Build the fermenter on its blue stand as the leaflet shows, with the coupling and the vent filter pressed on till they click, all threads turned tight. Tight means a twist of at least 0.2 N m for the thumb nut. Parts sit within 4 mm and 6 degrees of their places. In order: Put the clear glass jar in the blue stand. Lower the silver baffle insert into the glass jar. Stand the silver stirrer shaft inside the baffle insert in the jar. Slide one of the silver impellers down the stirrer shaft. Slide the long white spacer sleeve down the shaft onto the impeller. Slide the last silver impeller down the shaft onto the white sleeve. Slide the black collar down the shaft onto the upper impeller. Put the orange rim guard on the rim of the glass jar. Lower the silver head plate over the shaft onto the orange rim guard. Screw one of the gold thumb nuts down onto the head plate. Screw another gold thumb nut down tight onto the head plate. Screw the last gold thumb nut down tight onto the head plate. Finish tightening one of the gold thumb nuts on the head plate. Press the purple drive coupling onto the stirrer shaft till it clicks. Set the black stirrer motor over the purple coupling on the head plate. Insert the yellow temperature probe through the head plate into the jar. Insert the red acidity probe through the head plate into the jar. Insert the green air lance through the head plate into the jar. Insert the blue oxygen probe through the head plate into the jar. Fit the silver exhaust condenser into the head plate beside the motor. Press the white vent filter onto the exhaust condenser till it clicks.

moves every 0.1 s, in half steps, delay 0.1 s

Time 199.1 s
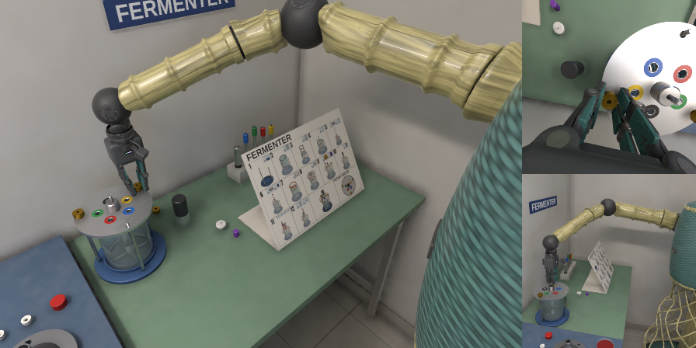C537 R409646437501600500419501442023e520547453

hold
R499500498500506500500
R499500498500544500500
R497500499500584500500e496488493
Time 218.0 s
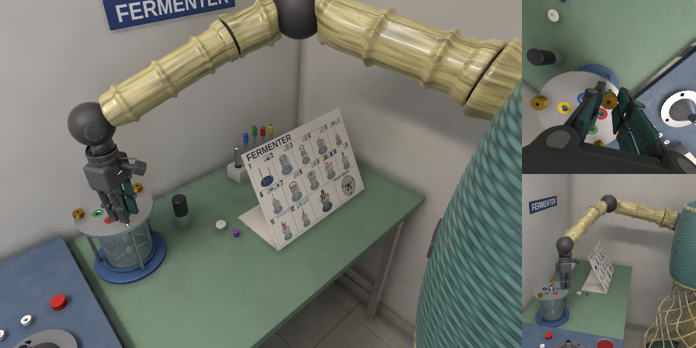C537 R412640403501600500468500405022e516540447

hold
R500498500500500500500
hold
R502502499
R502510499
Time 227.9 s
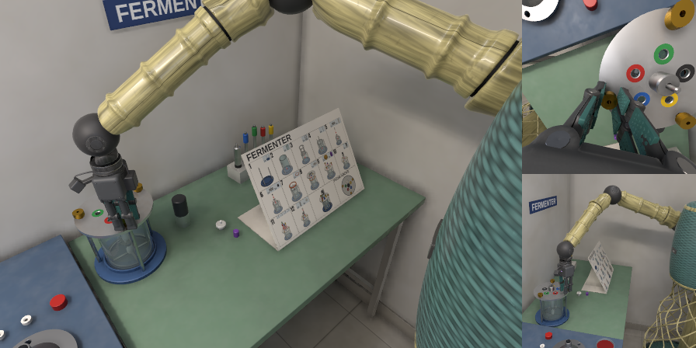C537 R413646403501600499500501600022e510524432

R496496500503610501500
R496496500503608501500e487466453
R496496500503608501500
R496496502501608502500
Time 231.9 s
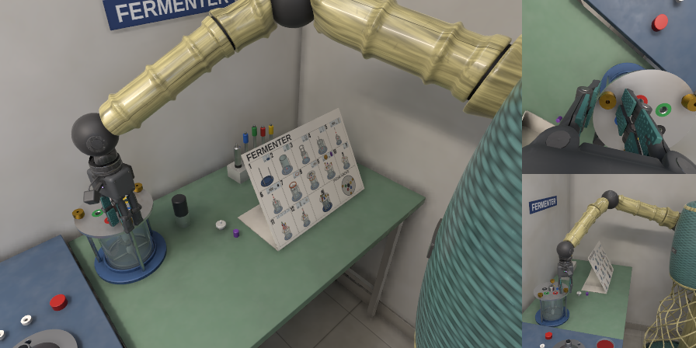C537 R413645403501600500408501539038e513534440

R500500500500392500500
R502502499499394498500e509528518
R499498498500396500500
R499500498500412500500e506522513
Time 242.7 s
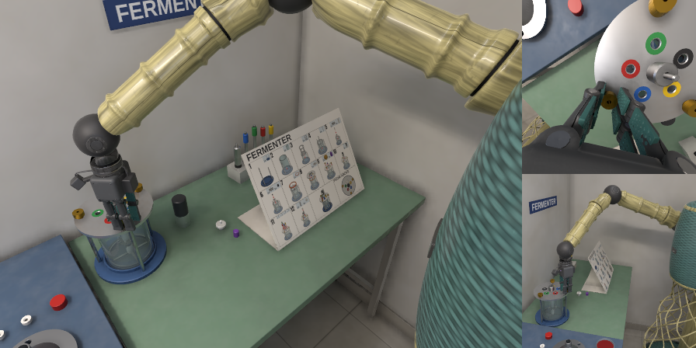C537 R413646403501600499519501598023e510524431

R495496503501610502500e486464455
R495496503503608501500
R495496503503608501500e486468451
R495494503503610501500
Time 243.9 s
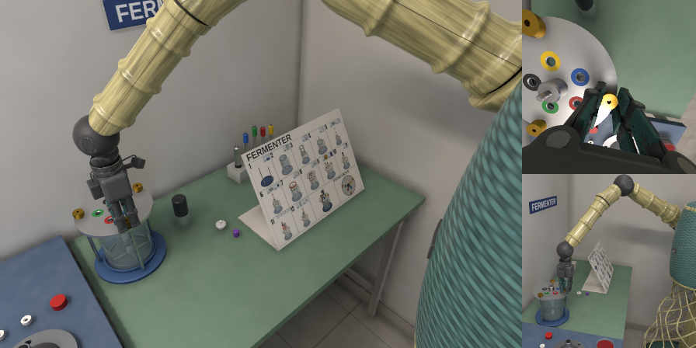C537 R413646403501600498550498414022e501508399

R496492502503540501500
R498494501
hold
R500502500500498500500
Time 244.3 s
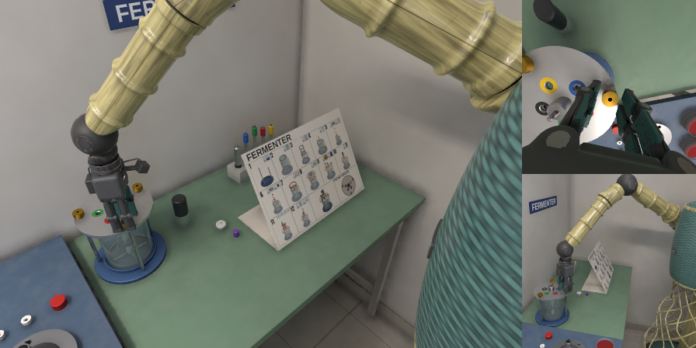C537 R412645403501600499520499402038e500506393

R500500500500464500500e505504524
R502500499500420500500
R501500502500398500500e514512563
R500500500500392500500
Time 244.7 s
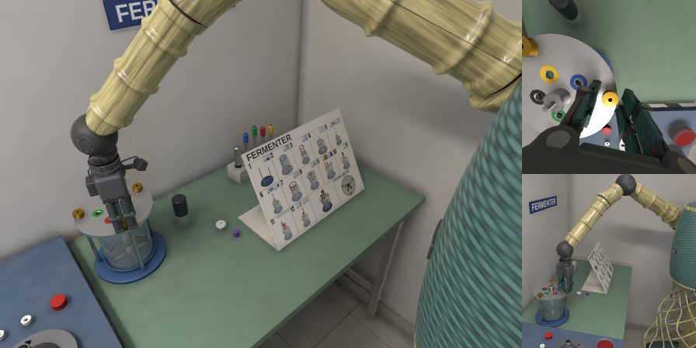C537 R412646403501600499538499407038e501507398

R500500500500392500500
R501500497500392500500e514522560
R502500499500392500500
R501500502499392498500
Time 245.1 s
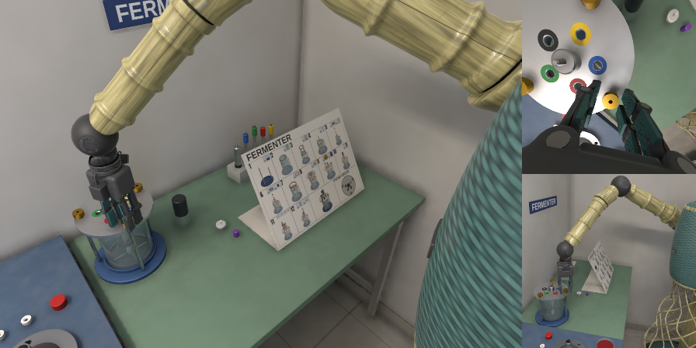C537 R412646403501600500596499473038e504511411

R500502500499390498500e514530555
R499500498500392500500
R500500500498392501500e514532551
R500500500498392501500
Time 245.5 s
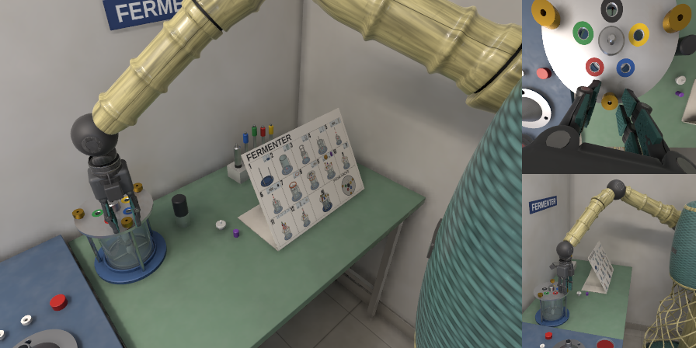C537 R412646403501600500590499543038e507516422

R502502499500392500500e513534543
R500500500500392500500
R500500500500392500500e513534538
R500500500500392500500
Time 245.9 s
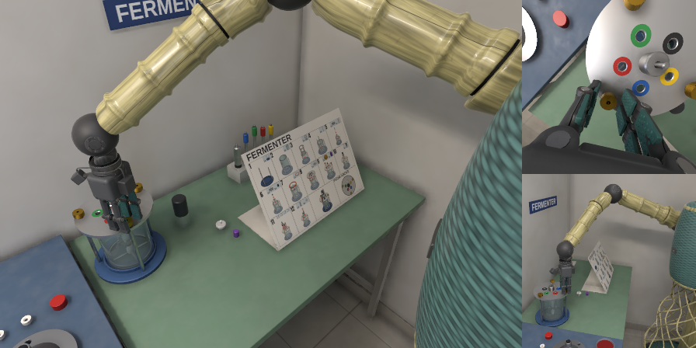C537 R412646403501600499522500598038e510524431

R502502499500390500500e509534531
R502500499500392500500
R500500500500392500500e508532525
R499500498500392500500
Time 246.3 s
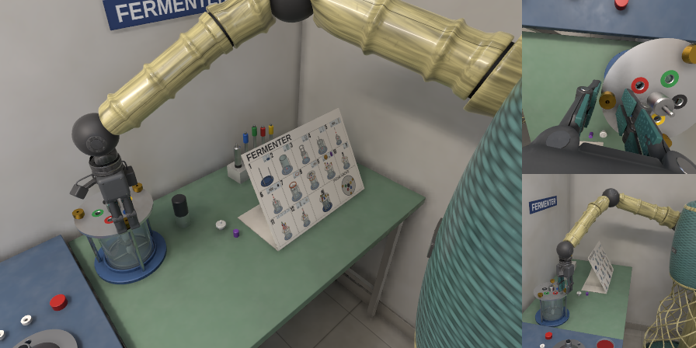C537 R412646403501600499452501588038e512530438

R500502500500392500500e509532522
R500500500500392500500
R502500499500394500500e507528519
R501500497500396500500
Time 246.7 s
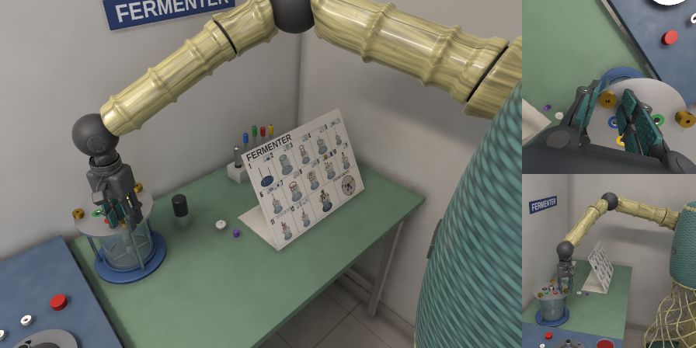C537 R412646403501600500403501526038e514537442

R500500500500396500500e505526515
R500500500499396498500
R500500500499408498500e505522511
R500500500500430500500
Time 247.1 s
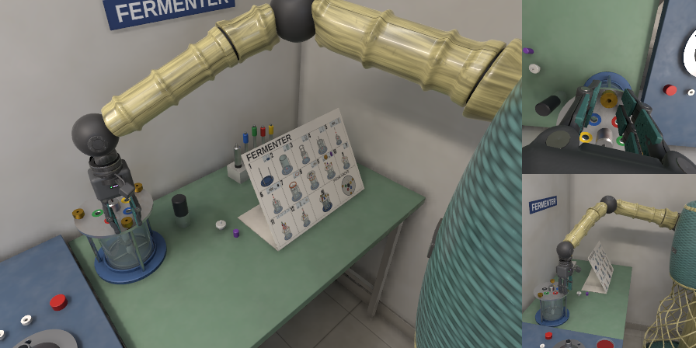C537 R412646403501600500419501442038e515542445

R501500497498458501500
R501500497498482501500
R500500500500496500500
R500500500500500500462
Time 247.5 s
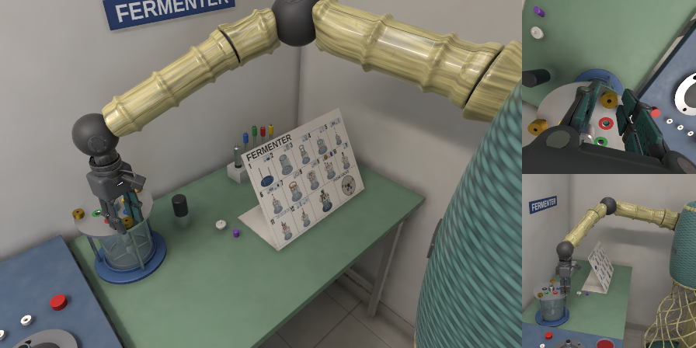C537 R413646403501600499444500417038e516544447

hold
hold
hold
hold
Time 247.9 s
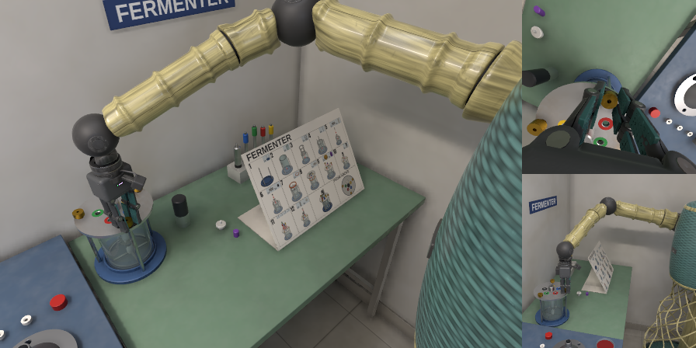C537 R413646403501600499444500417024e516544447

hold
R498498501502544499500e500490496
R498498501502588499500
R498498501502604499500e494480487
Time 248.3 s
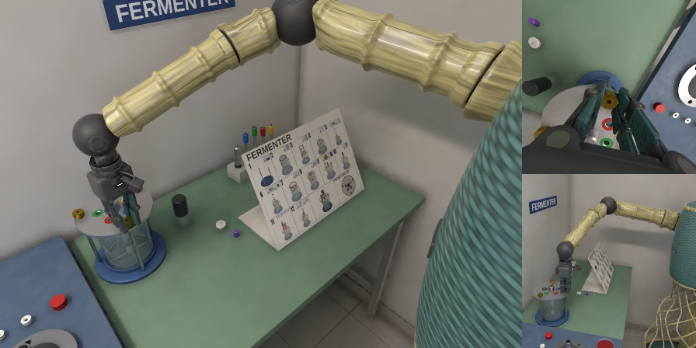C537 R413646403501600499427500431022e515544446

R498498501502606499500
R498498501502606499500e492476484
R498498501502606499500
R498498501502608499500e490474480
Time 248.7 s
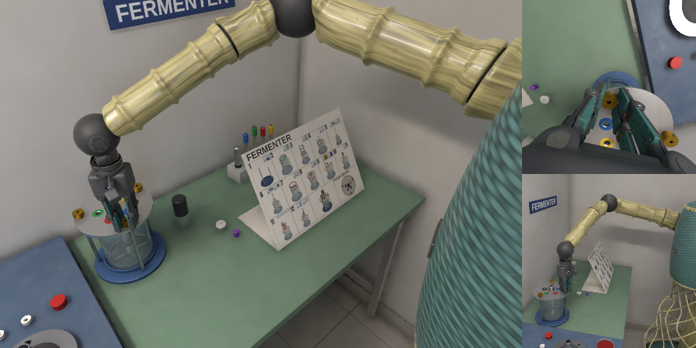C537 R413646403501600499400500492022e515539444

R496498502502608499500
R496498502502606499500e490470476
R496498502502606499500
R496496502502606499500e489472474
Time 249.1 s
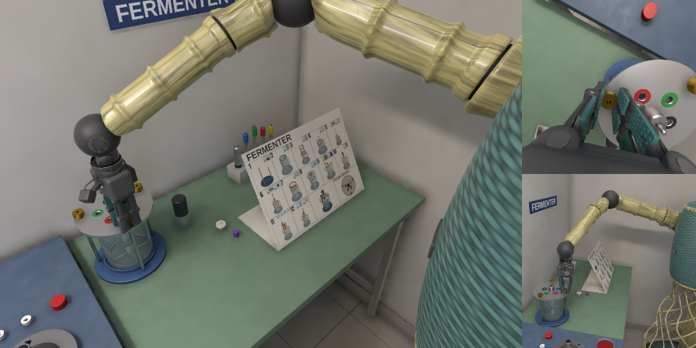C537 R413646403500600499431501572022e513533440

R496496502502606499500
R496496502500606500500
R496496500500608500500e488468468
R496496500500608500500
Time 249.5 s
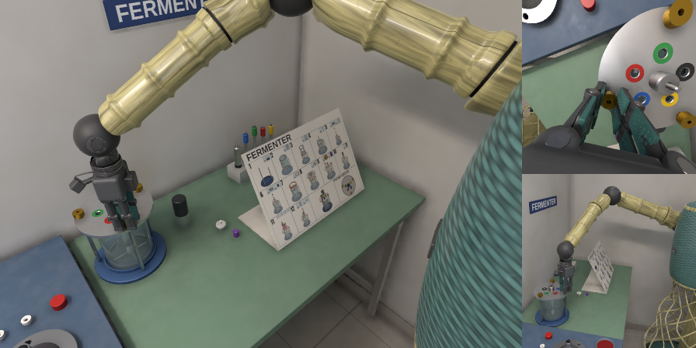C537 R413646403501600499502501600022e511526434

R496496502500606500500e490470467
R496496502500606500500
R496496502500608500500e488468459
R496496502502608499500
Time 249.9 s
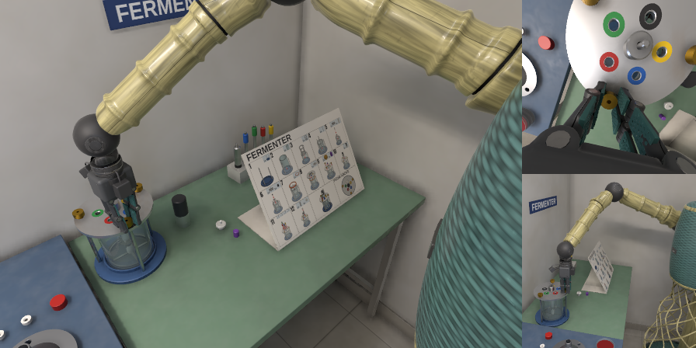C537 R413646403501600499572500569022e509520427

R496494500502606499500e487470453
R496494500502606499500
R496494502502608499500e485470443
R496494502502608499500e484474441
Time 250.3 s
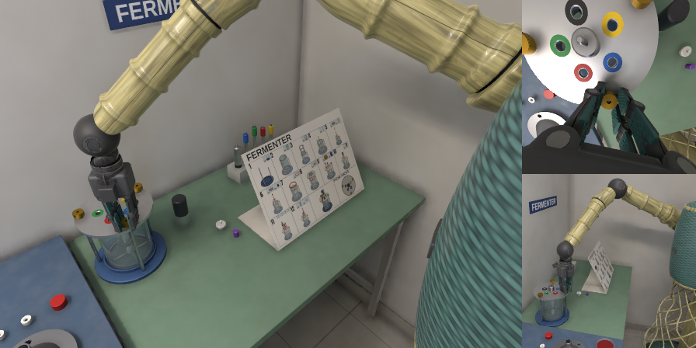C537 R413646403501600498600499499022e506514418

R496494502504604498500e485478443
R496494502504578498500
R496494502502552499500
R496494502502540499500
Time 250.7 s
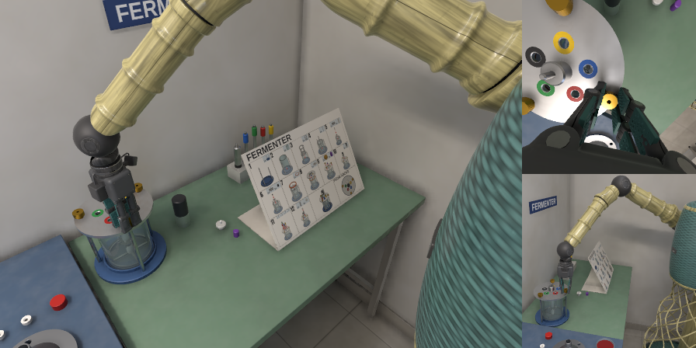C537 R413646403501600499579499439022e503510407

R496494502502538499500
R496494502500538500500
R496494502500538500500
R496492502500536500500e495494482
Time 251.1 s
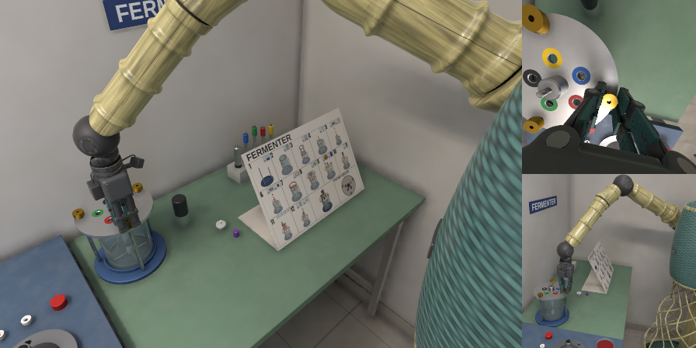C537 R413646403501600499560499420022e502508402

R496492502502538499500e496496484
R496492500502538499500e497496481
R496492500500538500500e495494476
R496492500501538502500e495494476
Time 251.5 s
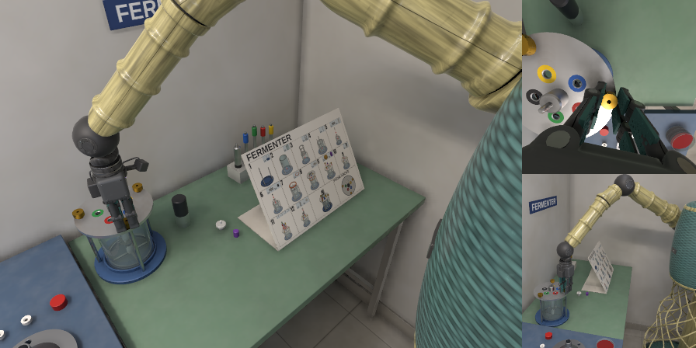C537 R413646403501600499538499407022e501508399

R496492502501536502500
R496492502500524500500
hold
hold
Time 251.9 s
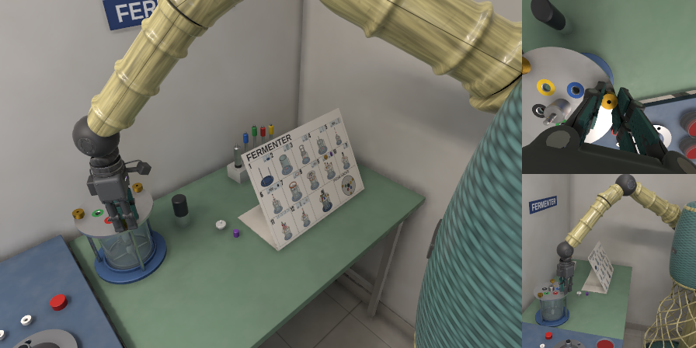C537 R413646403501600499520499402022e500507395

R500500500500500500500
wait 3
R500500500500500500516
hold
hold
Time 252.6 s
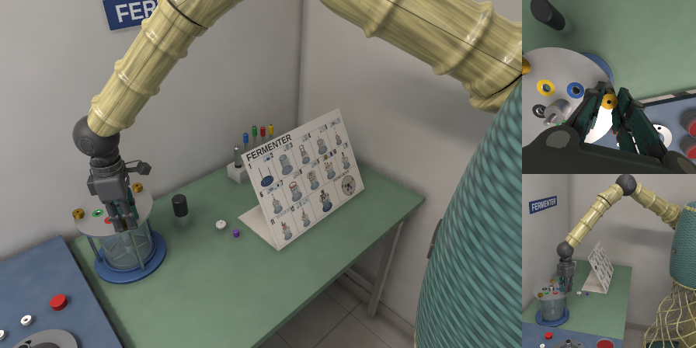C537 R413646403501600499520499402024e500507395

hold
R501498497500498500500
R500496500500464500500
R496494502500420500500
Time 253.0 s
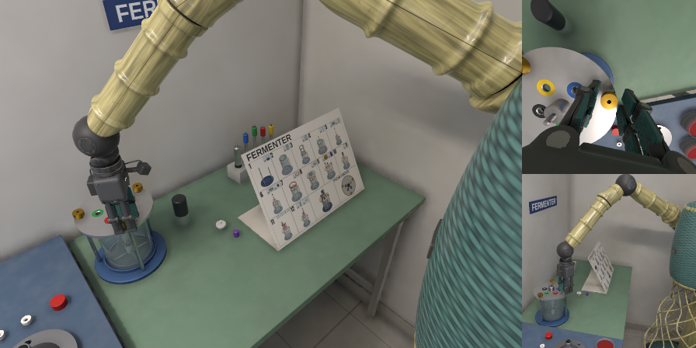C537 R413647403501600499520499402038e500507395

R496496502500396500500e514512560
R499498503500392500500
R501498502500408500500
R499500498500432500500e511514539
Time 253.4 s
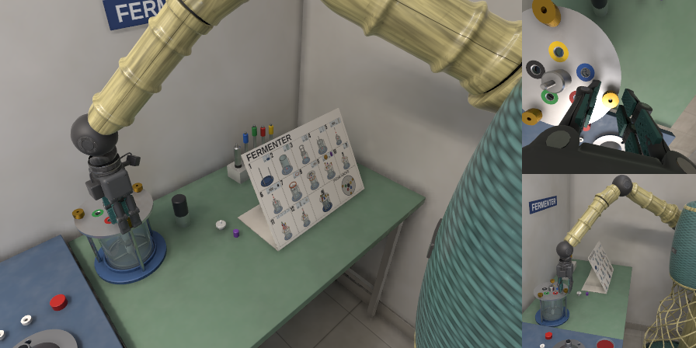C537 R412646403501600499578499437038e503509406

R499500498500462500500
hold
hold
R501500497500500500462
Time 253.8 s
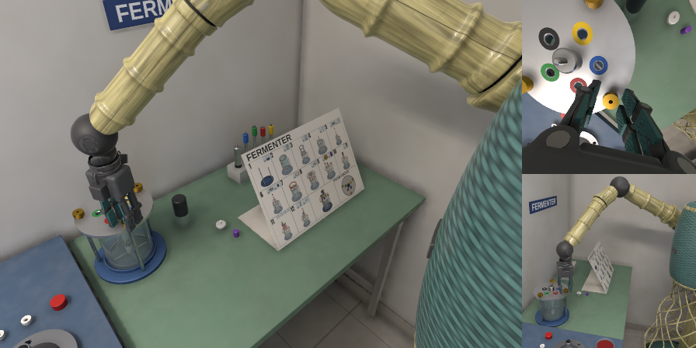C537 R412646403501600500594499466038e504511411

hold
hold
R496498502
hold
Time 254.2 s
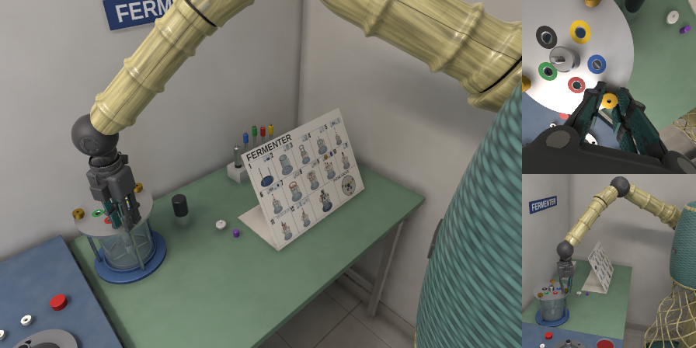C537 R413646403501600500594498466022e504511411

hold
R496498502501538502500
R496498502501576502500
R496498502501594502500e489484452
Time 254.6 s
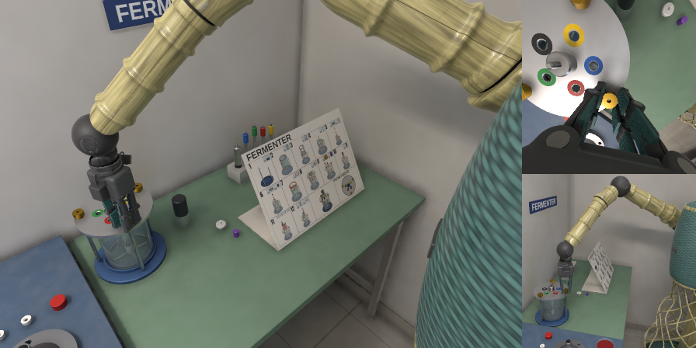C537 R413646403501600499586498450022e504511410

R496498502503592501500
R500500500500480500500
hold
hold
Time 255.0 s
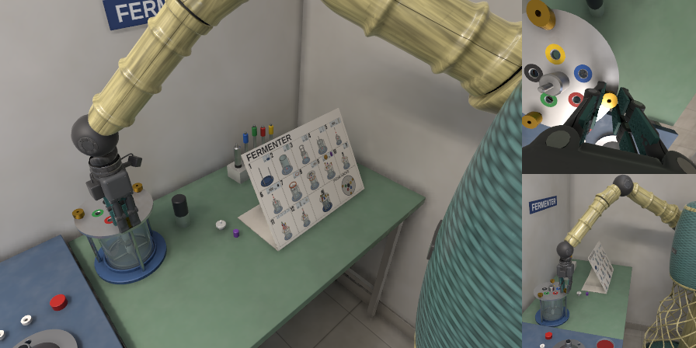C537 R413646403501600499574499433022e502509403

hold
hold
R500500500500504500500
R500500500500508500500
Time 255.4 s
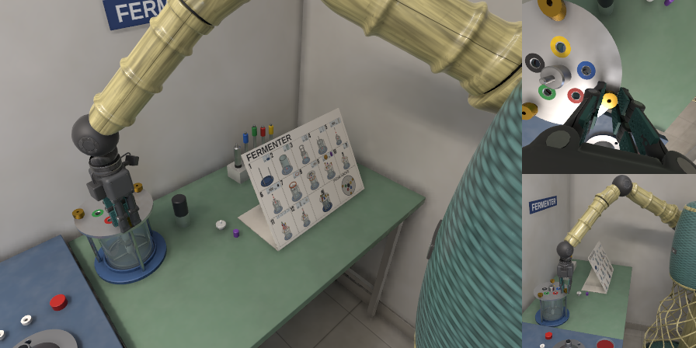C537 R413646403501600499577499436022e503509405

R500500500500508500500
R500500500500506500500
hold
hold
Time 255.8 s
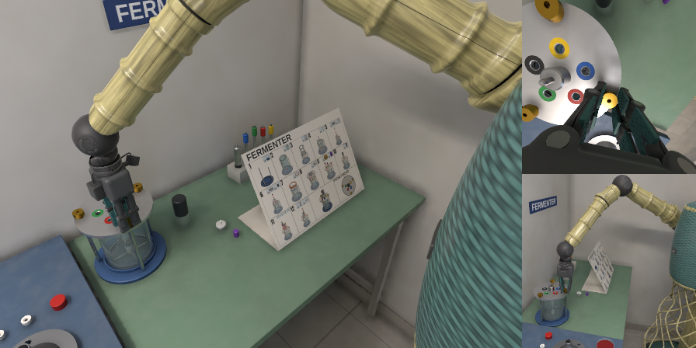C537 R413646403501600499575498434022e503509405

R500500500500504500514
hold
hold
hold
R500488500500500500500
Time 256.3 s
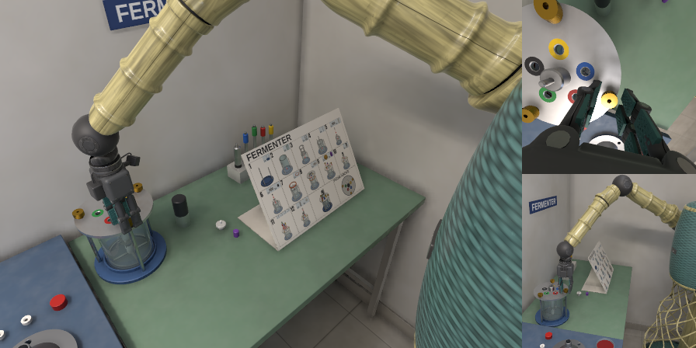C537 R413646403501600499574498433036e503509404

R500468500500498500500
R496450500500488500500e516476510
R492440502500472500500e519478520
R484448504500454500500e515490526
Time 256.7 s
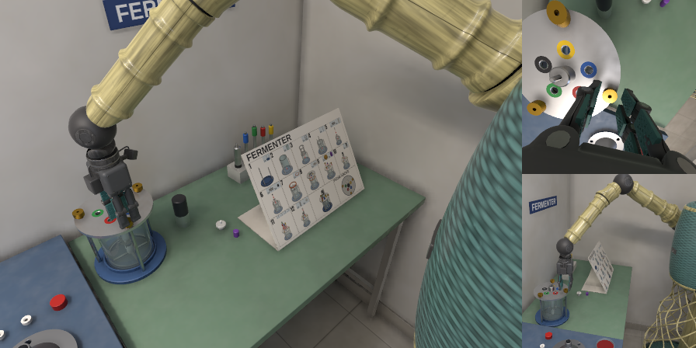C537 R412640403501600499576499435036e505506405

R478468505500438500500e506510530
R472486507500428500500e501526533
R474494506500424500500e497534535
R474492506500422500500e498534532
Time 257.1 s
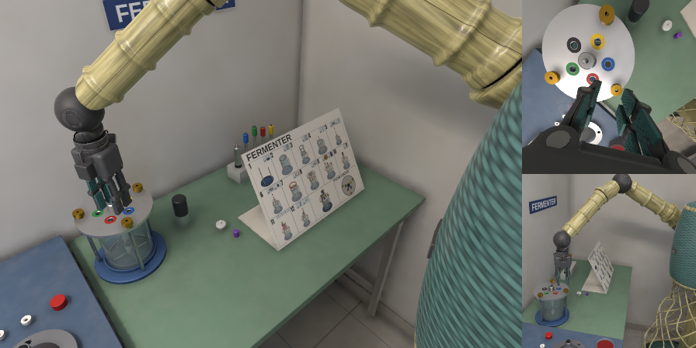C537 R408632404501600499596499473036e507507411

R475492508500424500500e496534529
R474494506500424500500e497534526
R472496507501424502500e496534524
R472498507501424502500e495536521
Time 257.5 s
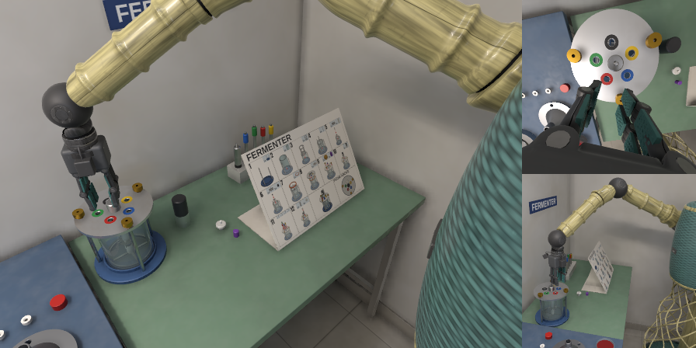C537 R402630406501600500595499531036e506514418

R474498506500424500500e493538517
R474498506500424500500e494538514
R474500506501424502500e493536513
R474500506500424500503e492540511
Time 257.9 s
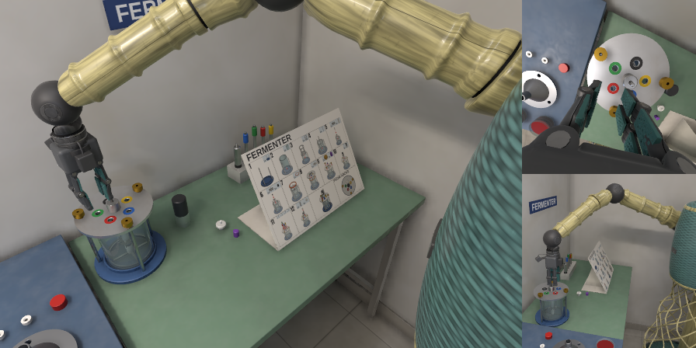C537 R396630407501600500563500577036e505522421

R474498506500424500500e490538507
R474502506500424500500e490538503
R473502505500424500500e488540499
R473508505500424500500e487544497
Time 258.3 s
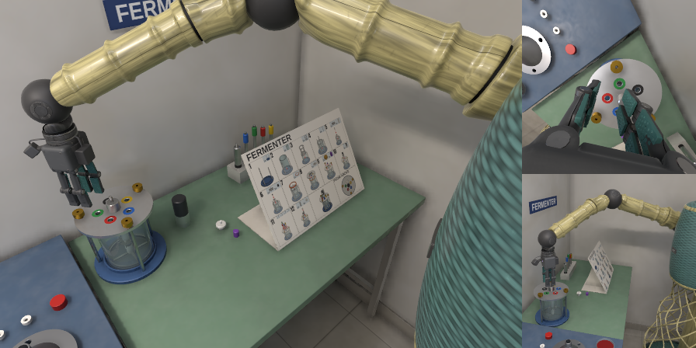C537 R391630409500600500512500599039e503531423

R474514506500424500500e486544494
R474522506500424500500e486546489
R474530506500424500500e485554488
R474532506500428500500
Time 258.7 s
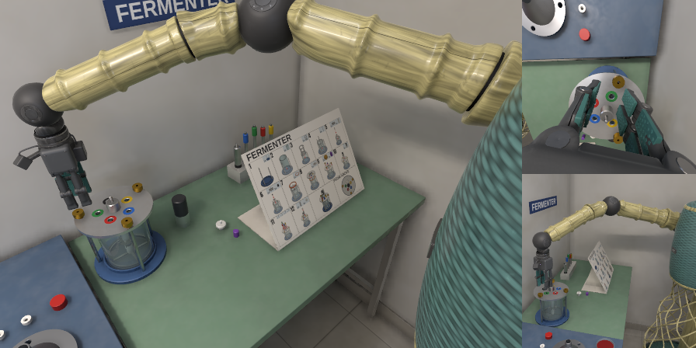C537 R385633410501600499456501590039e499541421

R476530505501432502500
R481524503501446502500
R489516501500464500500
R494506501500482500500
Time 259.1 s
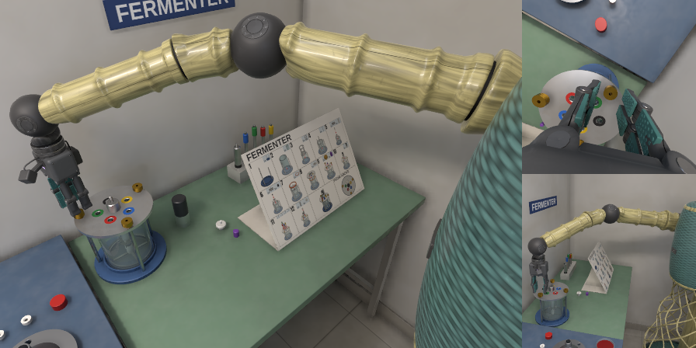C537 R380639411501600499419501558039e496551418

hold
hold
hold
hold
R502514499
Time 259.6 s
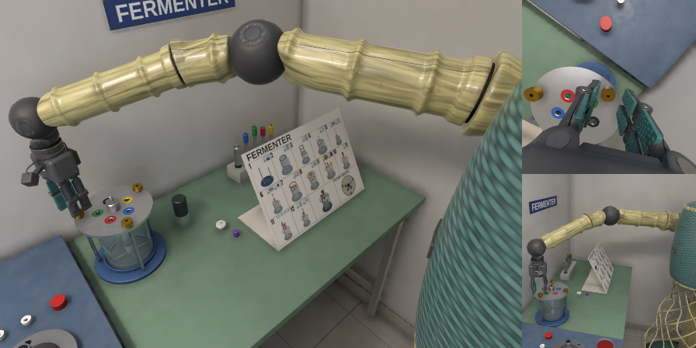C537 R379640412501600499414501552039e495553416

R502528499501500502496
R502532499
R500522500500500500500
R502512499
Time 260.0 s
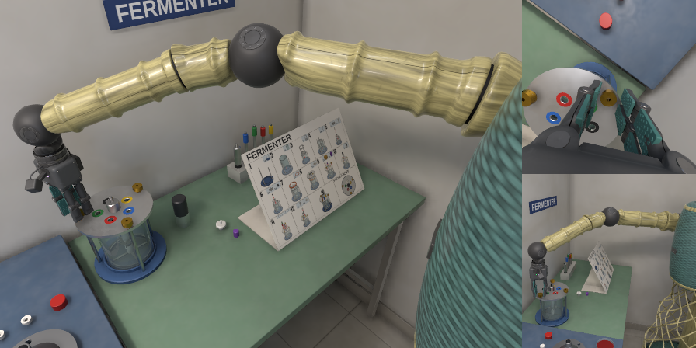C537 R379645412500600499414500552035e495555417

hold
R500500500
R500500500500500500465
hold
